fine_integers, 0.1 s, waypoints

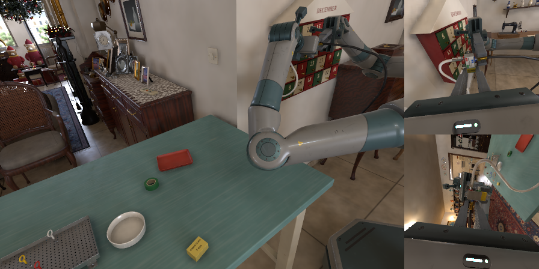R 483 201 422, -39 92 -9, 0 -9 -100, 20. L 506 229 387, 34 -86 -38, -92 -38 4, 24. Camera -71 964 580, 78 -35 -51, -46 -88 -9
48318,20105,42244,-16414,-2987,3300,1965,50649,22873,38729,18257,-11868,11913,2379

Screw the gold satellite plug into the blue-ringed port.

48330,20044,42387,-18440,-3437,3078,2031,50574,23125,38915,19070,-12379,11144,86
